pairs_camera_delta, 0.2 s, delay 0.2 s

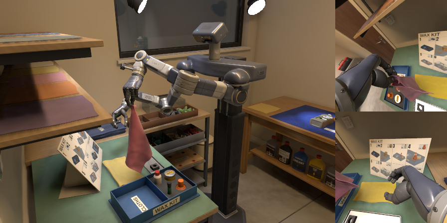R -279 83 1403, 27 89 -37, -94 15 -32, 36, tips 15 21 124, 24 73 126, 6 72 126, -10 40 66, -22 39 59. L -181 -37 1140, -1 96 26, 37 -24 90, 0, tips 11 -38 123, 24 -47 125, 6 -57 124, -10 -43 56, -22 -42 51. Base. Camera 1576, -3 -94 -35

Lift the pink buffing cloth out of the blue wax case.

R: position x=+0 y=+0 z=+0 grip=-1 thumb thumb_x=+0 thumb_y=+0 thumb_z=+0 index index_x=+0 index_y=+0 index_z=+0 middle middle_x=+0 middle_y=+0 middle_z=+0 ring ring_x=+0 ring_y=+0 ring_z=+0 little little_x=+1 little_y=+0 little_z=-1 | L: position x=+0 y=+0 z=+0 thumb thumb_x=+6 thumb_y=-19 thumb_z=-7 index index_x=-4 index_y=+9 index_z=-4 middle middle_x=+0 middle_y=+5 middle_z=-2 ring ring_x=+0 ring_y=+0 ring_z=+0 little little_x=+1 little_y=+0 little_z=+0 | base forward=+0 left=+0 turn_left=+0.0
